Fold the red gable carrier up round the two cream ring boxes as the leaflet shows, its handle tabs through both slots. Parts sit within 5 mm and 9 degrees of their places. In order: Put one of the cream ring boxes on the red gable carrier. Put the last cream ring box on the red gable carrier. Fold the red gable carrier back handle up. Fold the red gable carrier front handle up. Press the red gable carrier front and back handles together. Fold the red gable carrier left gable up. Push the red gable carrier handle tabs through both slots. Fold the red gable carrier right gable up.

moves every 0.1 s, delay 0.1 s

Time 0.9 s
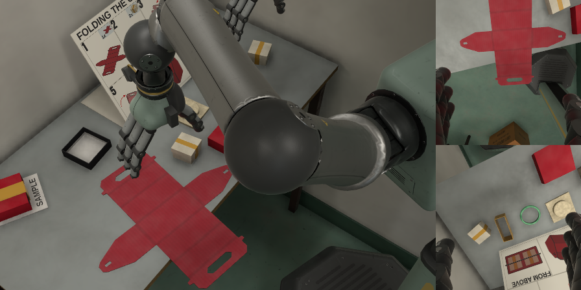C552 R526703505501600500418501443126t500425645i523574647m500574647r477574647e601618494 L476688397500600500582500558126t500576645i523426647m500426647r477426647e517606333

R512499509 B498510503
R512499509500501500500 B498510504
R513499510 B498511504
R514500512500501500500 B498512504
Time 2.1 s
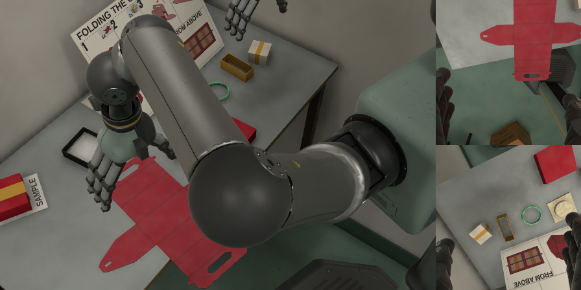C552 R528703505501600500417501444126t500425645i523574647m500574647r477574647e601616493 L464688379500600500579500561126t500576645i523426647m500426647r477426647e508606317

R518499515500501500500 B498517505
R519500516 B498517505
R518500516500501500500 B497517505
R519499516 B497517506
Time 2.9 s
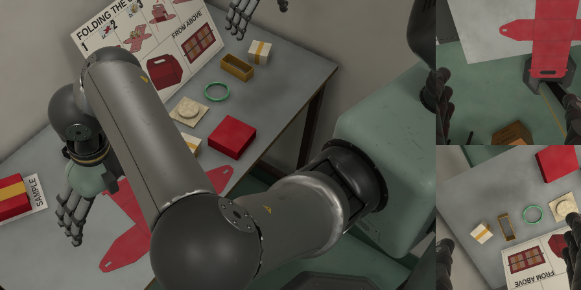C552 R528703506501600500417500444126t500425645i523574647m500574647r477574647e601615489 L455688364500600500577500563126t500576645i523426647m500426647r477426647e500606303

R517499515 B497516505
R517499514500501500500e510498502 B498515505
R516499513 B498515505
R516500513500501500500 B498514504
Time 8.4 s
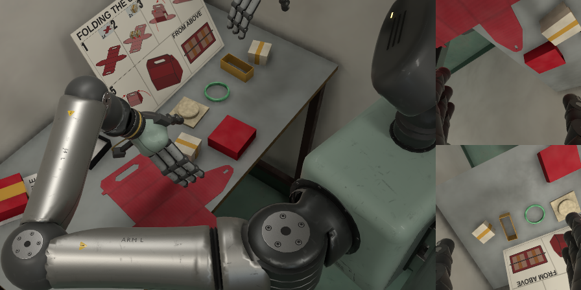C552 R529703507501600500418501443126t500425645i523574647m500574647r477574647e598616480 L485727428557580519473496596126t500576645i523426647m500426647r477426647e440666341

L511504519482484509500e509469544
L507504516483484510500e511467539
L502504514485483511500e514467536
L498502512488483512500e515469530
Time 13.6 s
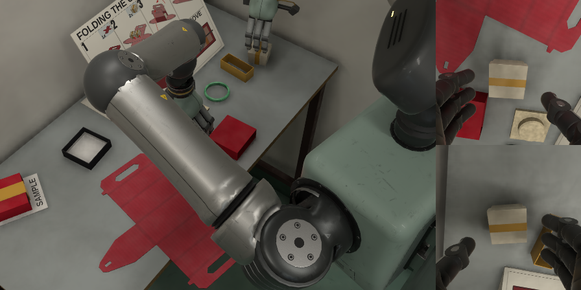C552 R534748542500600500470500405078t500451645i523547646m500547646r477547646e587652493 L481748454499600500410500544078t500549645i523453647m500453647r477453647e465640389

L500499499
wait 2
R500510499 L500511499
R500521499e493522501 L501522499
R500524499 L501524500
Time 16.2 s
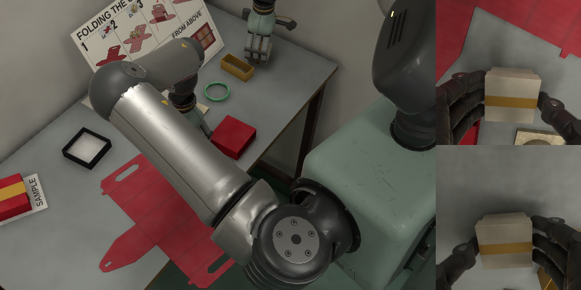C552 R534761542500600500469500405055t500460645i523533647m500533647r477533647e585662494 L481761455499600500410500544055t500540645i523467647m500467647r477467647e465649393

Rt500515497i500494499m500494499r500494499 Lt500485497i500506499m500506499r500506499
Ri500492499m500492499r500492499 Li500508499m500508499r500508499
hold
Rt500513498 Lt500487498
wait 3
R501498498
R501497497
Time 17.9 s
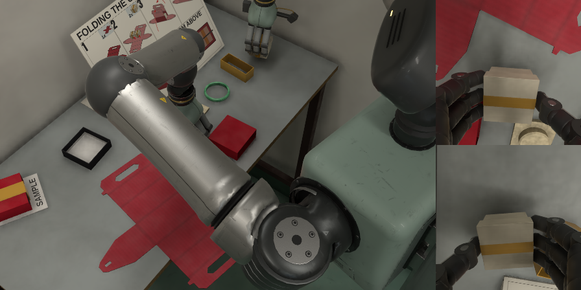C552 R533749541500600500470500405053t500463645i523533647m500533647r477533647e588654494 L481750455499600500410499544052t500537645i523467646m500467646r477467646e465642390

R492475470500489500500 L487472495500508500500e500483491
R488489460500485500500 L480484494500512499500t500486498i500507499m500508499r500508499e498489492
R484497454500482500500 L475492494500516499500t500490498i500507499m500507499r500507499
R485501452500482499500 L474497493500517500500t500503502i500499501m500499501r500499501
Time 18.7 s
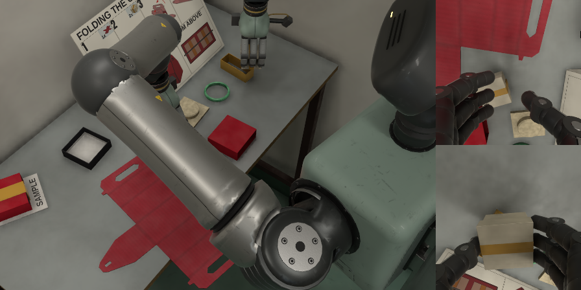C552 R526743518500600500500500400053t500463645i523533647m500533647r477533647e593647494 L469742452500600500426500567028t500523645i523477646m500478646r477478646e463635384

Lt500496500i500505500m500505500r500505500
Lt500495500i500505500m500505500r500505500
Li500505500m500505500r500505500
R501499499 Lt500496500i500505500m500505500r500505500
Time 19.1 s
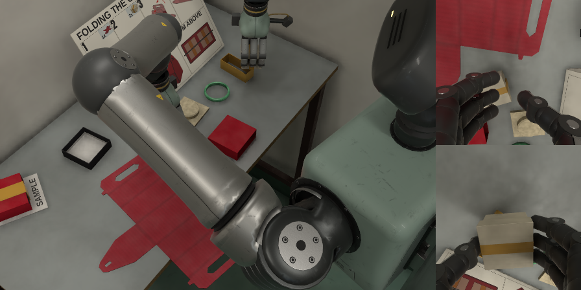C552 R526743518500600500500500400053t500463645i523533647m500533647r477533647e593647494 L469742452500600500426500567017t500519645i523483646m500483646r477483646e464635384

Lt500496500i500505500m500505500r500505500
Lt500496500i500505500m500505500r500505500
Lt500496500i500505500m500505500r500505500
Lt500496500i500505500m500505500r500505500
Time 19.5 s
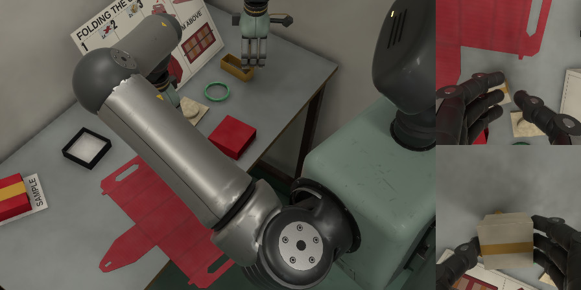C552 R526743518500600500500500400053t500463645i523533647m500533647r477533647e593647494 L469742452500600500426500567007t500514645i523488647m500489647r477489647e464635384

Lt500496500i500505500m500505500r500505500
Lt500498500i500502500m500502500r500502500
L502501499500498500500t500504500i500494500m500493500r500493500
L505502499500495500500t500509500i500490500m500489500r500489500
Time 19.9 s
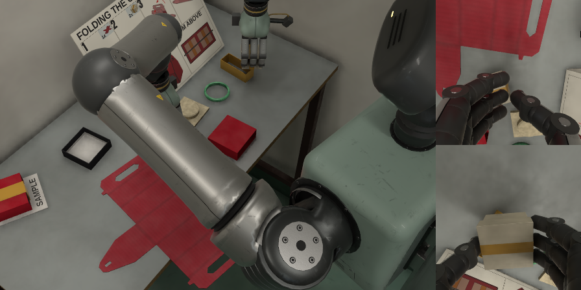C552 R526743518500600500500500400053t500463645i523533647m500533647r477533647e593647494 L469742452500600500426500567001t500511645i523492647m500492647r477492647e464635384

L507503500500493500500t500511500i500487500m500487500r500487500
L507504501500492500500t500512500i500488500m500488500r500488500
L507504501500492500500t500512500i500488500m500488500r500488500
L507504501500492500500t500513500i500488500m500488500r500488500
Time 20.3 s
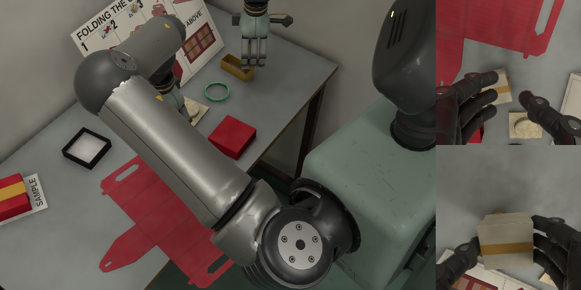C552 R526743518500600500500500400053t500463645i523533647m500533647r477533647e593647494 L472744453500600499418501557031t500525645i523476647m500476647r477476647e464637385

L507504500500492501500t500513500i500488500m500488500r500488500
L507504500501492501500t500513500i500488500m500488500r500488500
L507504500501493500500t500512500i500488500m500488500r500488500
L507503501500493500500t500512500i500488500m500488500r500488500
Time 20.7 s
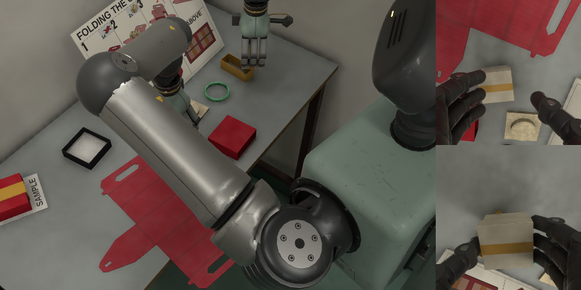C552 R526743518500600500500500400053t500463645i523533647m500533647r477533647e593647494 L474746453500600500412500548056t500537645i523464647m500464647r477464647e464639386

L507504501500492500500t500510500
L507504501500492500500i500495500m500495500r500495500
L507504500500492500500
L507503500500492500500
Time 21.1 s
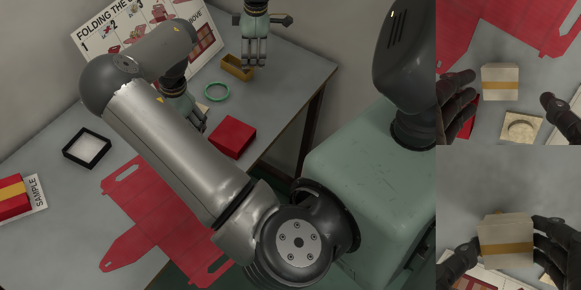C552 R526743518500600500500500400053t500463645i523533647m500533647r477533647e593647494 L478748454500600500407500536076t500548645i523454647m500454647r477454647e464641388

L505503500500495500500
hold
hold
L501500498
L504510499
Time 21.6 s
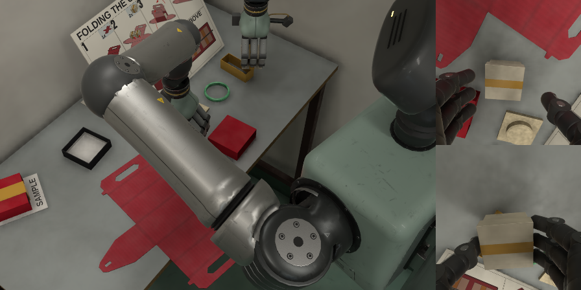C552 R526743518500600500500500400053t500463645i523533647m500533647r477533647e593647494 L479749455500600500405500532077t500549645i523453647m500453647r477453647e464643389

L507520501
L506522501
L502519500
L500516499
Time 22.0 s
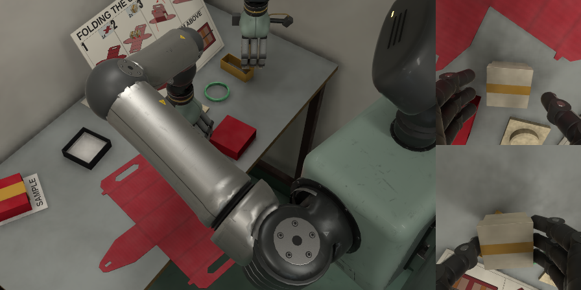C552 R526743518500600500500500400053t500463645i523533647m500533647r477533647e593647494 L481757455500600499405500532077t500549645i523453647m500453647r477453647e465648392

L500512498
L501506498
hold
L500499499
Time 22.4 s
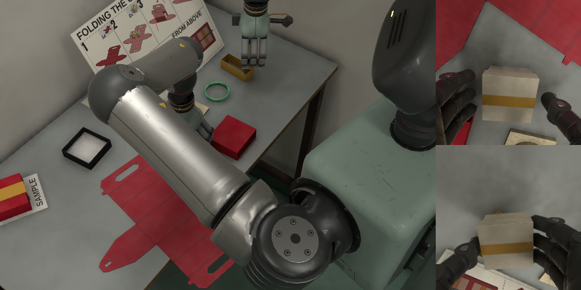C552 R526743518500600500500500400053t500463645i523533647m500533647r477533647e593647494 L481762455500600500405500532077t500549645i523453647m500453647r477453647e465651393

Lt500498500i500501500m500501500r500501500
Lt500494500i500505500m500505500r500505500
Lt500495500
Li500505500m500505500r500505500
Lt500496500i500505500m500505500r500505500
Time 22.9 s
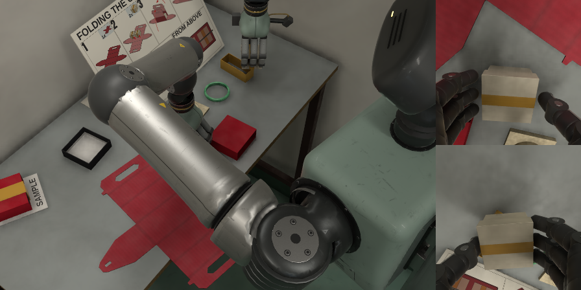C552 R526743518500600500500500400053t500463645i523533647m500533647r477533647e593647494 L481762455500600500405500532068t500544645i523458647m500458647r477458647e465651392

Lt500496500i500505500m500505500r500505500
Lt500495500i500505500m500505500r500505500
Lt500495500i500505500m500505500r500505500
Lt500495500i500505500m500505500r500505500
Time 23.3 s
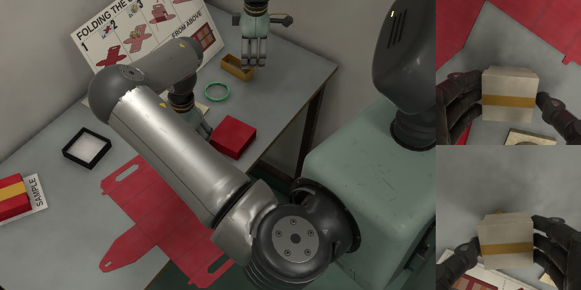C552 R526743518500600500500500400053t500463645i523533647m500533647r477533647e593647494 L481762455500600500405500532058t500540645i523464647m500464647r477464647e465651392

Lt500495500i500505500m500505500r500505500
Lt500500499i500505500m500505500r500505500
Lt500495499i500502499m500502499r500502499
Lt500489498i500503499m500503499r500503499
Lt500484498i500505499m500505499r500505499
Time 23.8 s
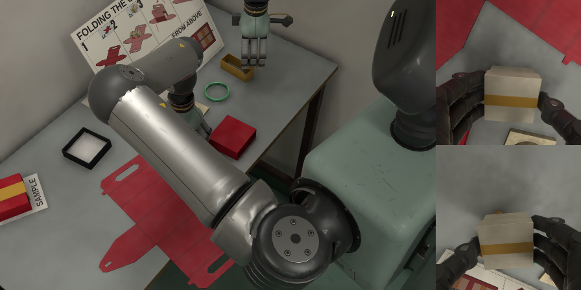C552 R526743518500600500500500400053t500463645i523533647m500533647r477533647e593647494 L481762455500600500405500532055t500539645i523467647m500467647r477467647e465651392

hold
Li500508499m500508499r500508499
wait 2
R494500481500493500500 L500494499e502496501
R488500463500486500500 L500486499e502490499
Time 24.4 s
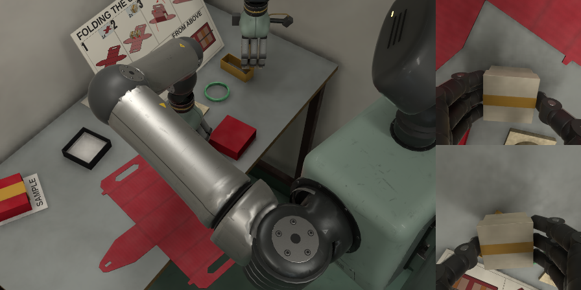C552 R526743517500600500501500400053t500463645i523533647m500533647r477533647e592646493 L481762455500600500405500532052t500537645i523467647m500467647r477467647e465650392

R486500456500484500500 L500471498e501482495
R486500456500484500500 L499460497e501477492
R486500456500483500500 L495463497500504500500
R486501458500483500500 L489474496500508500500
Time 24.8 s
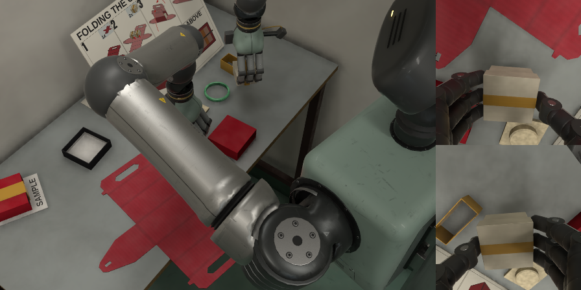C552 R519744499500600500526500403053t500463645i523533647m500533647r477533647e588645492 L481748455500600500406500533052t500537645i523467647m500467647r477467647e465641389

R486501458500484500500 L484484495500512500500
R487501460500485500500 L481491494500516500500
R492500475500491500500 L479496494500518500500
L479497494500518500500
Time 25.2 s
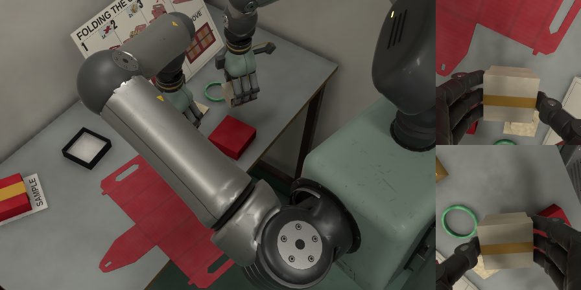C552 R514744483500600500546501411052t500463645i523533647m500533647r477533647e583644490 L474743454500600500412500548052t500537645i523467647m500467647r477467647e464637386

R501499499499500500500 L479498494500517500500
L479497494500517500500e493504494
L479497494501518500500
L478498494501518500500e494505495
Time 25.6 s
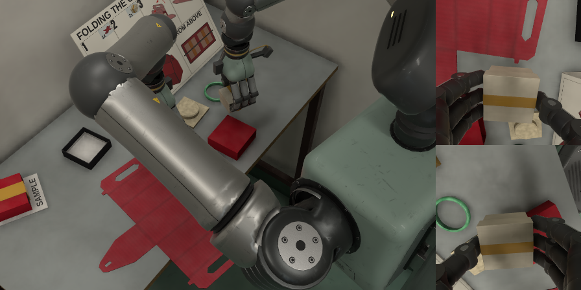C552 R514744481500600500548500412052t500463645i523533647m500533647r477533647e582644489 L464742451500600500431500572052t500537645i523467647m500467647r477467647e461636381

L478498494500517500500e494508496
R501499499 L480498494500516500500e494508497
L489498496500510500500e497505499
L497499498
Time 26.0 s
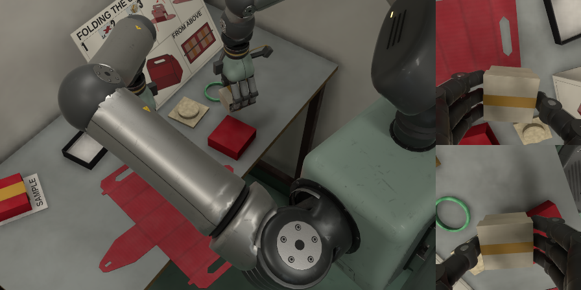C552 R513744481500600500548500412052t500463645i523533647m500533647r477533647e582644489 L454741449500600500451500587052t500537645i523467647m500467647r477467647e458638379

hold
hold
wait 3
R501499500 L502499500
hold
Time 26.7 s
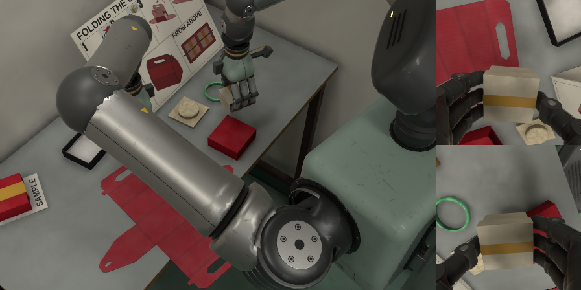C552 R513745481500600500548500412052t500463645i523533647m500533647r477533647e582644489 L454741449500600500451500587052t500537645i523467647m500467647r477467647e458639379

hold
hold
B500501501
B496507506
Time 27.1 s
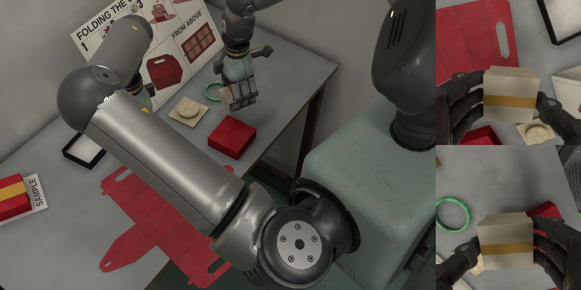C552 R513745481500600500548500412052t500463645i523533647m500533647r477533647e582644489 L454741449500600500451500587052t500537645i523467647m500467647r477467647e458639379

B488517517
B480529528
B473539538
R498497493 B469546544
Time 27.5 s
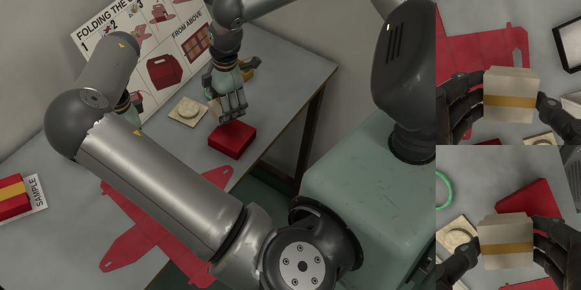C552 R501745463500600499555500416052t500463645i523533647m500533647r477533647e569644476 L445741426500600499445500583052t500537645i523467647m500467647r477467647e453638355

B467549547
R501500501501500500500 B468547545
B471542541
R503500503 B476534534
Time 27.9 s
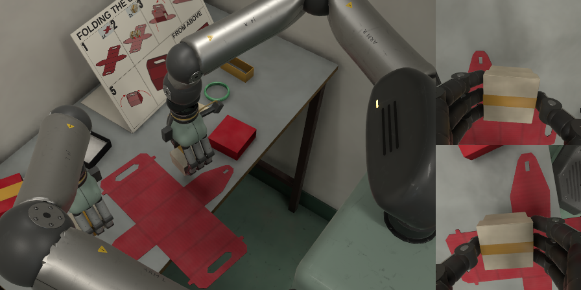C552 R482744425500600501566501424052t500463645i523533647m500533647r477533647e547644448 L431741381500600500434500575052t500537645i523467647m500467647r477467647e450639314

L503499503 B483524524
B492511512
hold
hold
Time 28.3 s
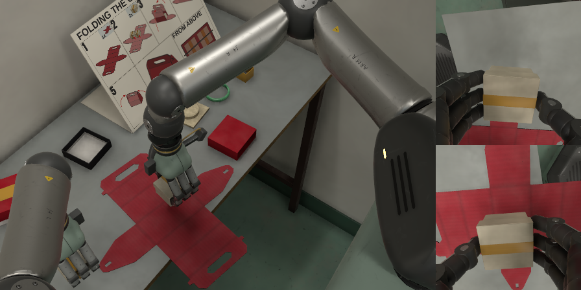C552 R477744413500600501569501428052t500463645i523533647m500533647r477533647e542644439 L429741366500600500431500572052t500537645i523467647m500467647r477467647e451639301

R501500501499500500500
hold
hold
hold
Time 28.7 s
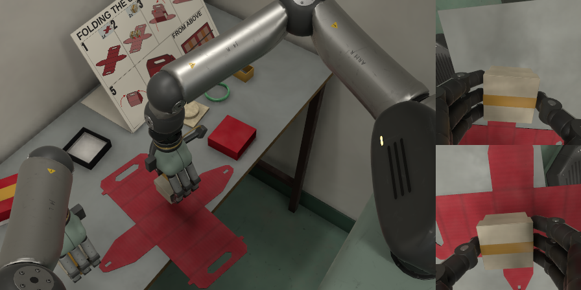C552 R478745414500600500569500428052t500463645i523533647m500533647r477533647e542644439 L429741367500600500431500572052t500537645i523467647m500467647r477467647e450638301

hold
hold
R501500501
hold
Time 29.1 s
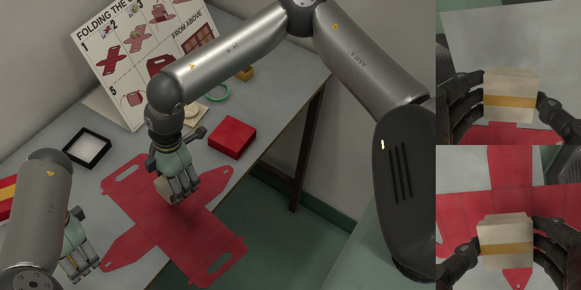C552 R477745414500600500569500428052t500463645i523533647m500533647r477533647e542644439 L429741367500600500431500572052t500537645i523467647m500467647r477467647e450639301

R507503499
R515508500
R515517501
R509524501
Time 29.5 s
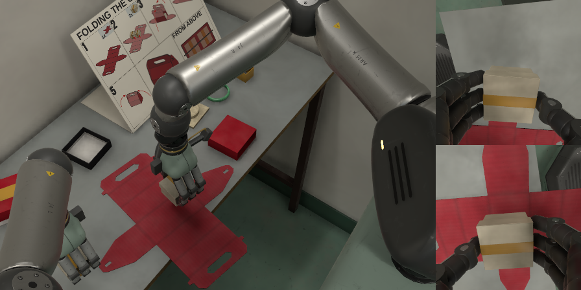C552 R482749414500600500569500428052t500463645i523533647m500533647r477533647e544647442 L429741367500600500431500572052t500537645i523467647m500467647r477467647e450638301

R504526500
R502524499
R500518499
R501512500
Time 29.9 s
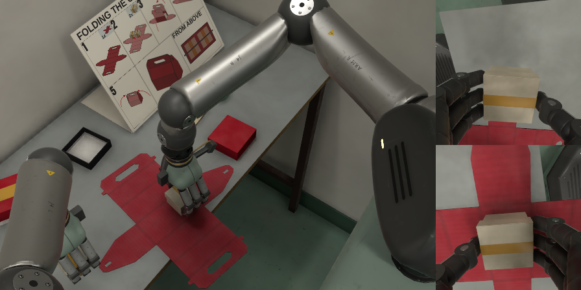C552 R482759415500600500569500428052t500463645i523533647m500533647r477533647e542653442 L429741367500600500431500572052t500537645i523467647m500467647r477467647e450639301

R501507500
R501502499
R501500499
hold
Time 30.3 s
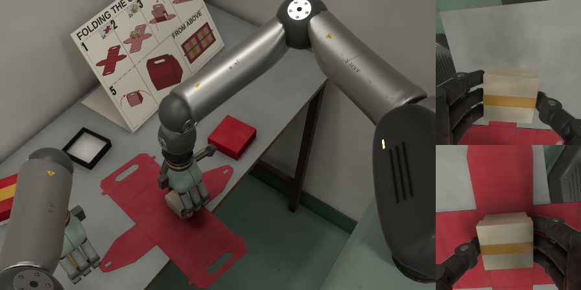C552 R483761415500600500569500428052t500463645i523533647m500533647r477533647e542654442 L429741367500600500431500572052t500537645i523467647m500467647r477467647e450638301

Rt500512498
Rt500505499i500497499m500497499r500497499
Rt500499500i500501500m500501500r500501500
hold
Ri500501500m500501500r500501500
Rt500499500i500501500m500501500r500501500
Ri500502500m500502500r500502500
Rt500495500i500506500m500506500r500506500
Rt500491500i500509500m500509500r500509500
Rt500493500
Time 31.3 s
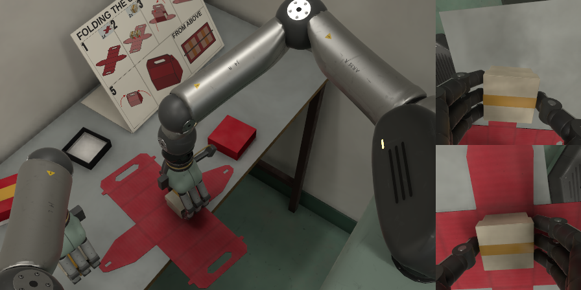C552 R483761415500600500569500428062t500458645i523538647m500538647r477538647e542654442 L429741367500600500431500572052t500537645i523467647m500467647r477467647e450639301

Rt500497500
hold
Rt500501500
R501492500
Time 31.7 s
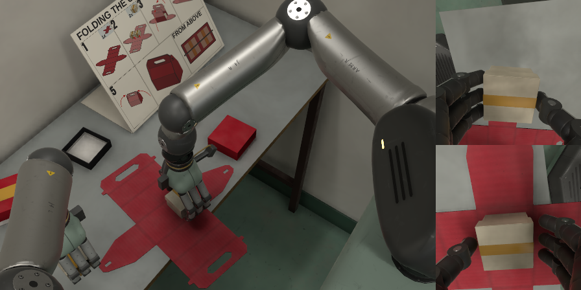C552 R483761415500600500569500428072t500454645i523544647m500544647r477544647e542654442 L429741367500600500431500572052t500537645i523467647m500467647r477467647e450638301

R501481499
R501469499
R501461499e506476498
R499469504500494500500
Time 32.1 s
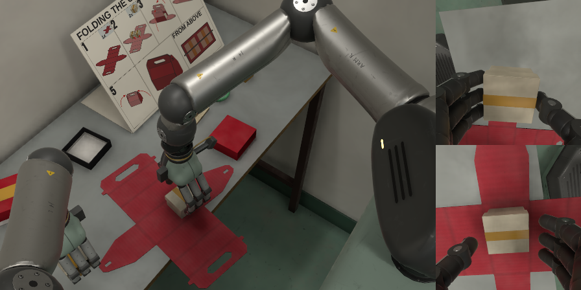C552 R483749415500600500569500428072t500454645i523544647m500544647r477544647e545647442 L429741367500600500431500572052t500537645i523467647m500467647r477467647e450639301

R497486512500487500500
R496497517500483499500
R495499518500481500500
R496498517501481500500
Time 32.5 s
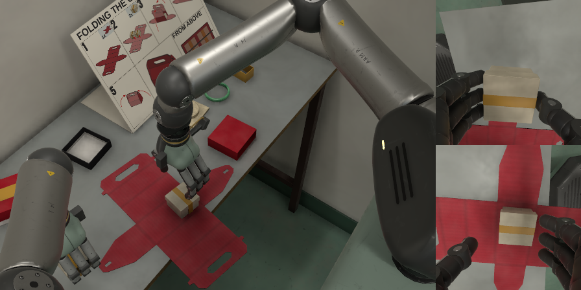C552 R481746421500600499584500446072t500454645i523544647m500544647r477544647e546644442 L429741367500600500431500572052t500537645i523467647m500467647r477467647e451639301

R496498517501482500500
R496498516500482500500
R496498516500481500500
R495498517501481500500
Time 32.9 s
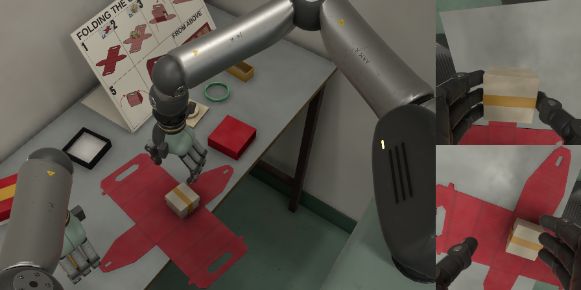C552 R479745428500600500595500468072t500454645i523544647m500544647r477544647e546643442 L429741367500600500431500572052t500537645i523467647m500467647r477467647e450639301

R495498517501482501500
R496497517500482501500
R497497517500482500500e496505499
R496498517501481500500 L513499509
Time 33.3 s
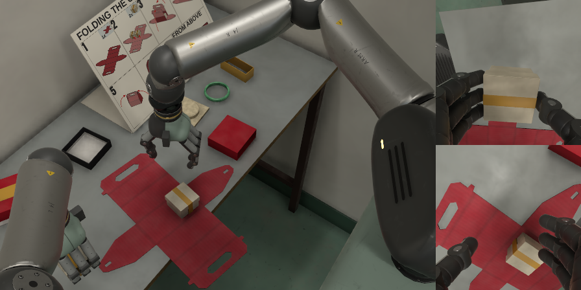C552 R476745437500600500600500499072t500454645i523544647m500544647r477544647e545642441 L429741367500600500431500572052t500537645i523467647m500467647r477467647e450639301

R496499517501481500500 L529500523
R495498517500482500500e495508499 L539500532
R496498517500482500500 L541499534
R497499517500482500500 L541500534
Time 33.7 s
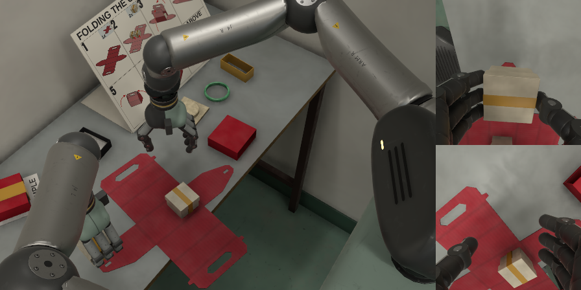C552 R474744444500600500596500527072t500454645i523544647m500544647r477544647e544644441 L444741380500600500431500572052t500537645i523467647m500467647r477467647e454639311

R496498516501482500500e493506497 L539501532
R495497516501482500500e493508497 L537503530
R496498516500481500500 L536507529
R495498516500481500500e490507494 L534511528
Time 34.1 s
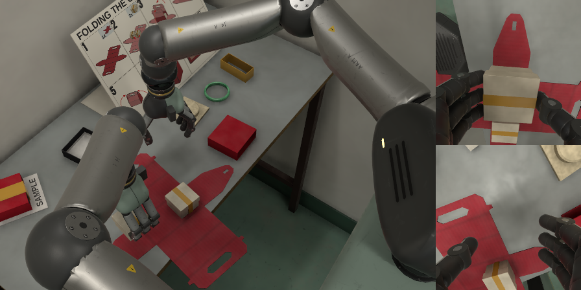C552 R472744452500600499585500553072t500454645i523544647m500544647r477544647e542645439 L460744394500600500431500572052t500537645i523467647m500467647r477467647e461642324

R495497516501482500500e491509495 L531513526
R496498516501482500500 L522510517
R496498516501482500500e488507492 L510504506
R497497510500487500500e491510495
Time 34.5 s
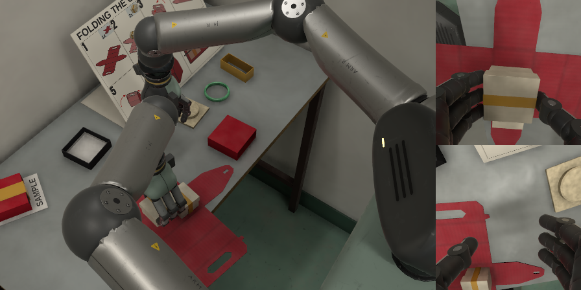C552 R469743460500600500567500574072t500454645i523544647m500544647r477544647e538648437 L469748403500600500431500572052t500537645i523467647m500467647r477467647e467646333

R499498502e494508497
Re496503497
R501499499501500500500
hold
